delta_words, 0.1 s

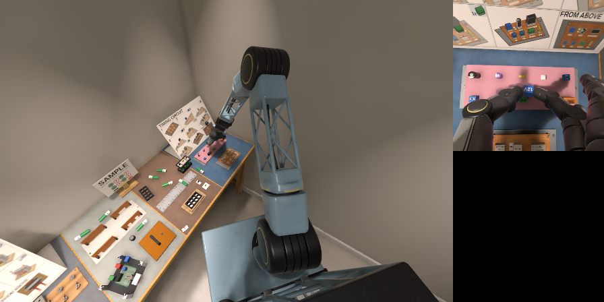R -101 840 800, -32 91 27, 58 -4 82, 14, tips 0 -20 176, 30 95 176, 0 17 178, -30 95 176. Base. Camera 925, 0 77 64, 100 0 0

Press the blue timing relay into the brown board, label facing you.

R up 1 away 11 tipaway 4 ccw 2 tipleft 4 close 14t500506498i500500500m500490496r500500500 B500500500
